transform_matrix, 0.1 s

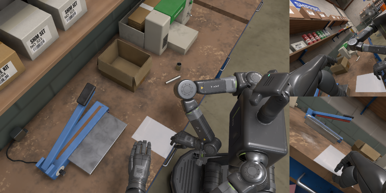R 324 48 14, 42 -5 -91, 87 -26 41, 1, tips 15 33 124, 16 55 126, 6 44 74, -10 40 66, -21 39 60. L 440 263 340, 4 -54 -84, -6 84 -54, 96, tips 15 12 123, 21 -106 124, 4 -106 125, -13 -107 122, -28 -104 102. Camera 399 576 1294, 9 -52 -85, -98 -20 2
right matrix: 0.258 0.872 0.415 0.324 0.964 -0.263 -0.047 0.048 0.068 0.412 -0.909 0.014; gripper: 0.001; thumb: 0.015 0.033 0.124; index: 0.016 0.055 0.126; middle: 0.006 0.044 0.074; ring: -0.010 0.040 0.066; little: -0.021 0.039 0.060
left matrix: -0.997 -0.062 0.036 0.440 -0.071 0.837 -0.543 0.263 0.003 -0.544 -0.839 0.340; gripper: 0.096; thumb: 0.015 0.012 0.123; index: 0.021 -0.106 0.124; middle: 0.004 -0.106 0.125; ring: -0.013 -0.107 0.122; little: -0.028 -0.104 0.102

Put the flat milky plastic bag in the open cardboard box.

right matrix: 0.258 0.875 0.410 0.322 0.964 -0.262 -0.048 0.049 0.065 0.408 -0.911 0.013; gripper: 0.000; thumb: 0.015 0.037 0.124; index: 0.016 0.050 0.126; little: -0.021 0.038 0.060
